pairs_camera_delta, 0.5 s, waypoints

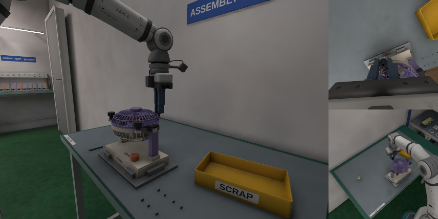R -18 -1 566, -1 98 19, 40 18 -90, 19. Base. Camera 275, 1 -98 -19

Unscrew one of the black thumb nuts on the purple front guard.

position x=-4 y=-1 z=+3 rotation rx=+1.1 ry=-66.6 rz=-12.8 grip=-9 | base forward=+0 left=+0 turn_left=+0.0
